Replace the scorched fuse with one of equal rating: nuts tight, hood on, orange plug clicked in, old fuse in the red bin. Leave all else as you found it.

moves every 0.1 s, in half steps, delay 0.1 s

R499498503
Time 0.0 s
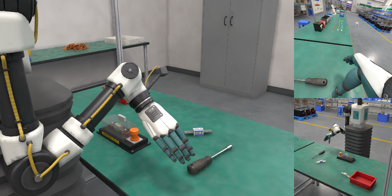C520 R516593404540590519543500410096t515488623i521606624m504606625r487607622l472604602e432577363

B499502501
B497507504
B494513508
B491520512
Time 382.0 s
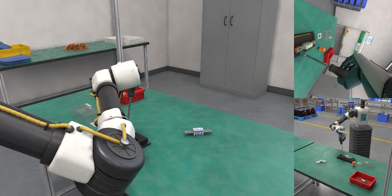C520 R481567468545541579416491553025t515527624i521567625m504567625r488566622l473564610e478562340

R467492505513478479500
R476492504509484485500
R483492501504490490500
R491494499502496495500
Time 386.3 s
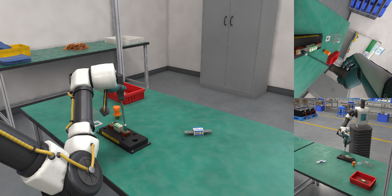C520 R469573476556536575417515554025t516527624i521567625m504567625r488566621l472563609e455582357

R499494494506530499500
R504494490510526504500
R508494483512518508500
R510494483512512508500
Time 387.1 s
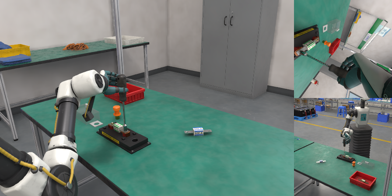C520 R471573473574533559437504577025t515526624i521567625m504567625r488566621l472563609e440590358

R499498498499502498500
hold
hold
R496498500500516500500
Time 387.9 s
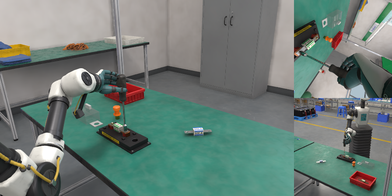C520 R471573473584533542454504589025t514526624i521566625m504567625r488566621l472563609e429592364

R496498502499538498500t501532488i500483495m500493498r500498500l501499500
R494498502500536500500
R496498502500534500500
R496496502499522498500
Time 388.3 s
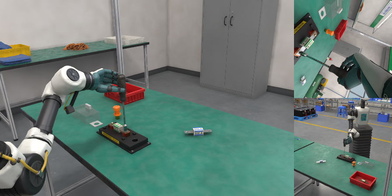C520 R471573473592533519478504598025t514526624i521566625m504566625r487566622l472563609e418590372

hold
R498496496t503532487l500499500
hold
hold
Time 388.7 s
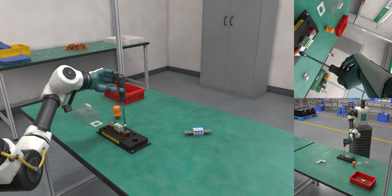C520 R471573474594532514484504599025t514526624i521566625m504566625r487566622l472563609e415589375

R498496496498496501500
R498494496500490500500
R500494496500488500500
R499490494500486500500
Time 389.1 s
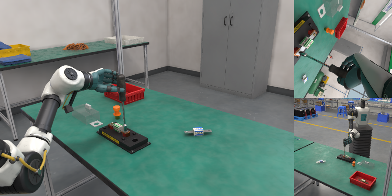C520 R471573473593532519478504597025t514526624i522566625m504567625r487566622l472563609e416590374

R498480496500488500500
R498468496499494498500
R497462497501496497500t501530488r501497499l498499500
R494470496
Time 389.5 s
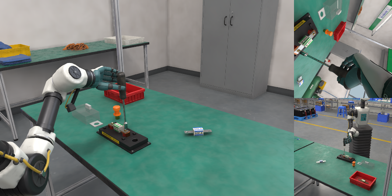C520 R471569473591532526471504596025t516527624i522567625m504567625r487566622l473563609e419590372

R497486497500498500500
hold
Rm500492497l499500500
hold
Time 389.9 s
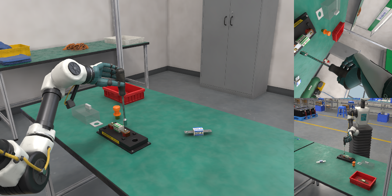C520 R471567473591532528469504595025t516527624i522567625m504567625r488566622l472563609e420590373

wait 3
Rl500499500
hold
hold
R494492502500492500500
R490486507500484500500
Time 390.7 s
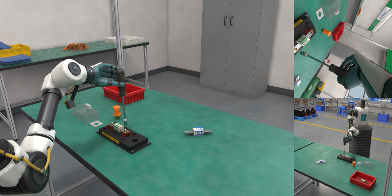C520 R471568473590532528469505595025t516527624i522567625m504567625r488566622l472564609e420590373

R485482511501476502500
R482480514500468500500
R480480515500466500500
R480482515500466500500
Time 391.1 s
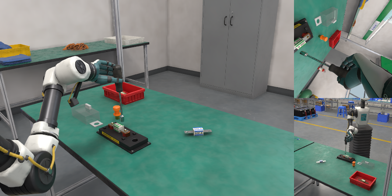C520 R467564477583533546450505587025t516527624i522567625m504567625r488566622l472564609e424589372

R481484517500466500500
R481486517500464500500
R481494517500464500500
R481502517500466500500
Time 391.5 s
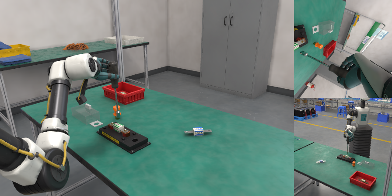C520 R463562482568533565430505571025t516527624i522567625m504567625r488566622l472564609e433587371

R481504517501464502500
R481502517501464502500t500529489i498481494l501499500
R485502515502470499500
R487500514500474500500
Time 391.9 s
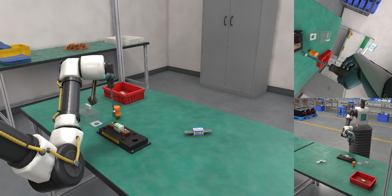C520 R459564487549533581414505551025t516527624i521568625m504567625r488566622l472564609e442584369

R489498509500480500500
R492498506500488500500
R496498502500494500500
hold
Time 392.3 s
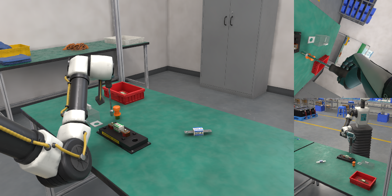C520 R457565489539533586408505540025t516527624i520568625m503567625r488566622l472563609e446581370

hold
Rt500529489i500481494m501491497l499499500
hold
hold
hold
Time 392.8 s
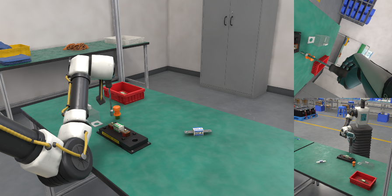C520 R457564489539533586408505539025t516527624i520568625m504567625r488566622l472563609e447581370

hold
R498498501496488500500
R500500504494478501500
R503502501496474500500
R502506495497472499500
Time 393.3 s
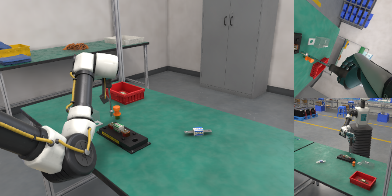C520 R457565490532535588405505532025t516527624i520568625m504567625r488566622l472563609e450578371

R501510491500472500500
R499512494500474500500
R494510501496484495500
R487508510491494493500
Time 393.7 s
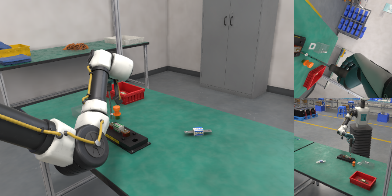C520 R457568489513535593401506512025t516527624i520568625m504567625r488566622l472563609e457573370

R478508516487500490500
R477506516488500488500
R484506509
R494504501
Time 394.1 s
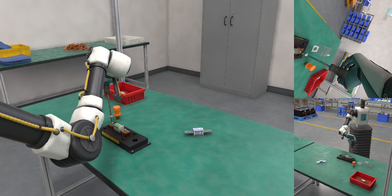C520 R453571492514542590401514508025t516527624i520568625m504567625r488566622l472563609e451573377

R500506496
R498504496
hold
hold
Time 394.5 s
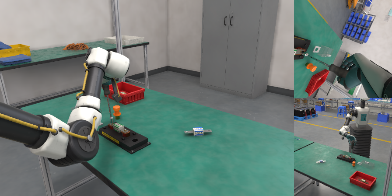C520 R453573493514542590401514508025t515527624i520568625m504567625r488566622l472563609e450574378

R497498499
hold
Rt499529489r499498500
R499496498
R497494499
R494494502r501496499
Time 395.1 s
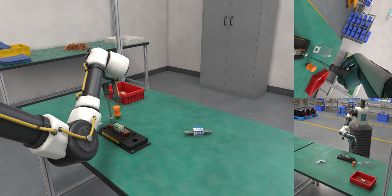C520 R453573493514542590401514508025t515527624i520568625m504567625r487566622l471564609e450574378

R492494506499500498500
R493494503
hold
R498496496
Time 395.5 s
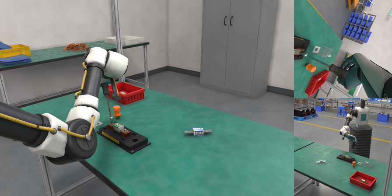C520 R452573494514543589401515508025t515527624i520567625m504567625r488566622l471564609e448573379

R500498496
R503498492
R504498490
R505500491500506500500
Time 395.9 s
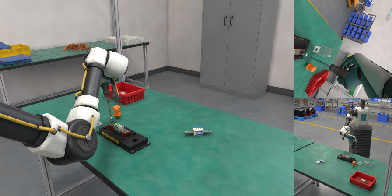C520 R453573493514542589401515508025t515527624i520567625m504567625r488566622l471564609e449574378

R503500492502514499500
R498500494501522497500
R495500498500528496500
R493500499502532495500
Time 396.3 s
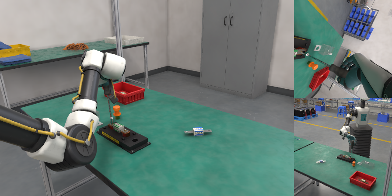C520 R454573492522541588403515518025t515527624i520568625m504567625r488565622l471563609e448576376

R493500499503534497500
R493500499503534497500
R494496501503532497500
R495494498503532497500
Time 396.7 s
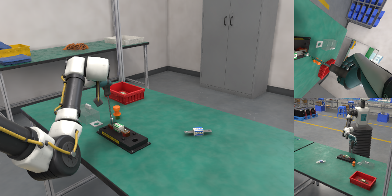C520 R454574492544540581410516541025t515527624i520568625m504567625r488565622l471563609e437582376

R496494495506532498500
R499492492506530499500
R504492490508526503500
R509492485512518508500
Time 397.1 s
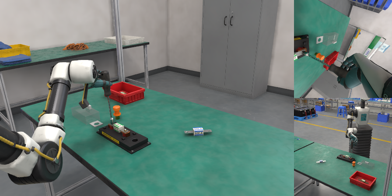C520 R454574491561537570422515560025t515527624i520568625m504567625r488565622l471563609e426586377

R510494483513512510500
R504496490507514506500
R496498500503516501500
R493498503499512498500
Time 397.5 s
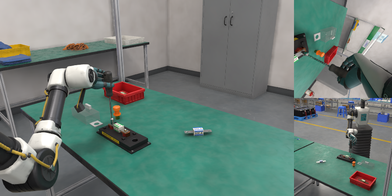C520 R456573489567536565429505570025t515527624i520567625m504567625r488565622l472563609e424588374

R494498501
hold
hold
hold
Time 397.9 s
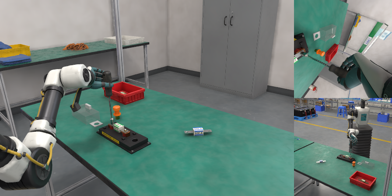C520 R456574489570536562432506573025t514527624i520567625m504567625r488565622l471563609e421588375

hold
R497498499500516500500
R496498502500530500500
R493498503500536500500
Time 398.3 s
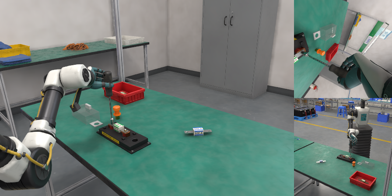C520 R456574489573536559435505576025t514527624i520567625m504567625r488565622l471563609e419588376

R493498503499536498500
R494498502499536498500t501530489i500482494m501493497r500498500l501499499
R494496502500536500500
R494496502498536501500
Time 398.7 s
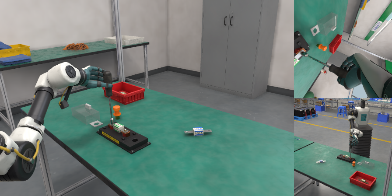C520 R456574490585536538457506590025t514526624i520567625m504567625r488565622l472563609e409585381

R496496502497534499500i500484495m500494499r500497499l500498500
R496496500499520498500
hold
hold
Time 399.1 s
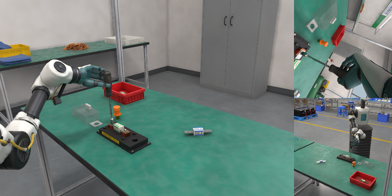C520 R456574490591536519477506597025t514526624i521566625m504566625r487564622l472563609e405582386

hold
R498496496500498500500
R498494496500492500500
R499494494497486499500t502531489l500499500
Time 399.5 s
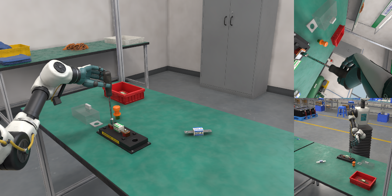C520 R456574490591536521476505597025t514526624i521566625m504566625r487564622l472562609e405582386

R499490494497484499500
R498480496500490500500
R499468498502494499500
R499462498502496499500
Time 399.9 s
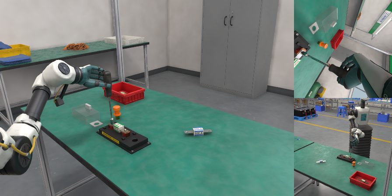C520 R456573490588536530466506594025t516527624i522567625m504567625r487564622l472563609e406584384

R497476497500496500500
R497484497
hold
hold
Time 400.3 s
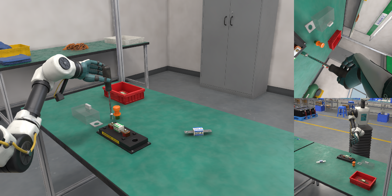C520 R456568490588536532463506593025t516527624i522567625m504567626r487565622l472563609e407583385

hold
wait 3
R509492490503506503500
R522490480509514507500
R535492470517520510500
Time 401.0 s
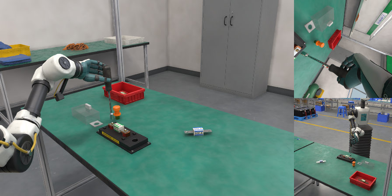C520 R456567489588536531465504594025t516527624i522567625m504567626r487565622l472563609e407583385

R542496465520524511500
R541496463520528511500
R538494466522528510500
R537494469523528512500
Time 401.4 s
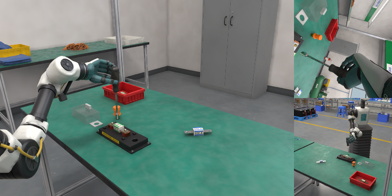C520 R466567482589540521482489598025t515527624i522567625m504567626r487565622l472563609e412585381

R537494469521528513500
R535492470520528511500
R533492471520528511500
R533492471523528512500
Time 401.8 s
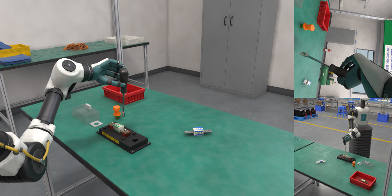C520 R474567475588546509505473596025t515527624i522567625m504567626r487565622l472563609e417586379

R532494473523528512500
R530500474520528511500
R530508474520528511500
R530514474523528512500
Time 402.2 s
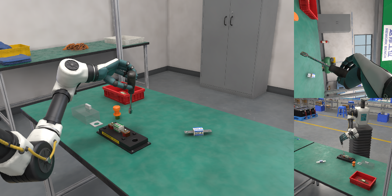C520 R482567469584554499527459587025t515527624i522567625m504567626r487565622l472563609e422586379

R528514475523526512500
R528514475521528513500
R528516475520528511500
R528516475520528511500
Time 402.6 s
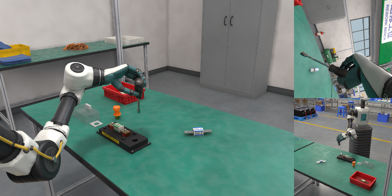C520 R488572463578562491549450571025t515527624i522567625m504567626r487565622l472563609e426585378

R528516475521526513500
R528516475523526512500
R528518475523528512500
R528518475521528513500
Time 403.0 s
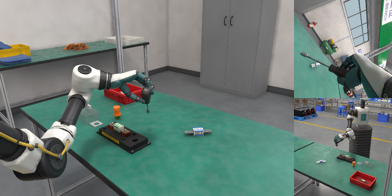C520 R495577458569571487566445551025t515527624i522567625m504567626r487565622l472563609e430584378

R528518475521528513500
R528518475521528513500
R528518475521528513500
R530518474520528511500
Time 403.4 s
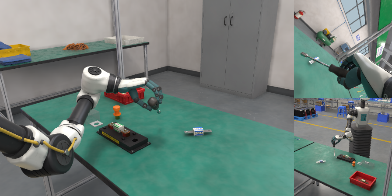C520 R501582452558580485580446527025t515527624i522567625m504567626r487565622l472563609e434582379

R529516472522528510500
R529516472523528512500
R531516471521528513500
R533516471521528513500
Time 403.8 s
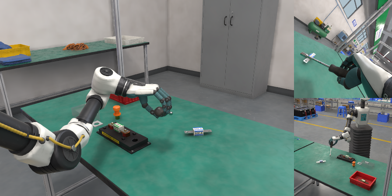C520 R508587447548587487588452500025t515527624i522567625m504567626r487565622l472563609e439579379

R533514471523528512500
R533512471522526510500
R532512469520526511500t501530489m501493497l499499499
R533512466521528513500
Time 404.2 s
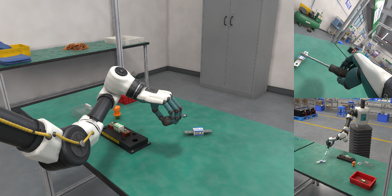C520 R516592441537593493589462474025t515527624i522567625m504567626r487565622l472563609e445577378

R536510467521528513500
R538508466521526513500l499497500
R539508464523526512500
R542508460522528510500
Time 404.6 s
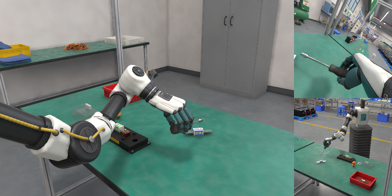C520 R524596434527596501584477452025t515527624i522567625m505567625r487565622l472563608e452573376

R542512460520528511500l499499500
R544528460521526513500
R542546460518524512500
R526562474511516506500
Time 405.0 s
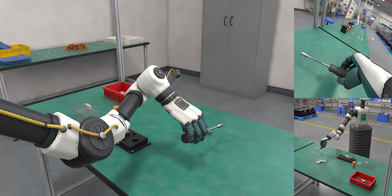C520 R533601427519597512573494432025t515527624i522567625m505567625r487565622l471563609e461570371

R508570488505506502500
R497560497
R497538497
R497528497
